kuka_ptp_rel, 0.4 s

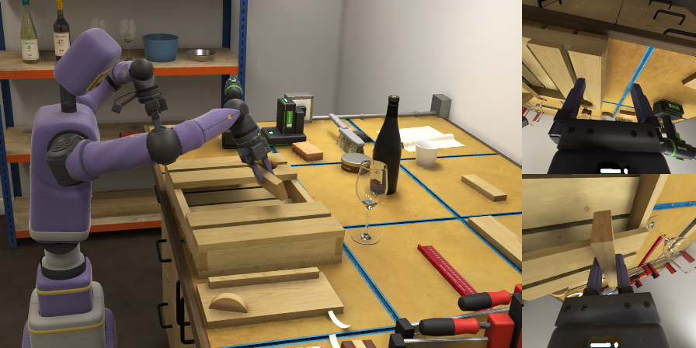R joints 116 31 -99 69 80 -86 116, 516 -189 159, 41 -22 -89, 90 23 36, 19. L joints 122 64 -81 132 -70 94 -108, 287 149 172, 24 -14 -96, 0 99 -14, 68. Torso joints 331. Camera 114 -1641 803, 24 89 -39, 97 -24 4

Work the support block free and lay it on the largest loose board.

R: PTP_REL {A1 3.21, A2 17.59, A3 -1.73, A4 8.28, A5 2.41, A6 1.01, A7 -25.92}
R: GRIP(0.0)
L: PTP_REL {A1 -0.02, A2 -0.07, A3 -0.01, A4 -0.15, A5 -0.02, A6 0.03, A7 -0.08}
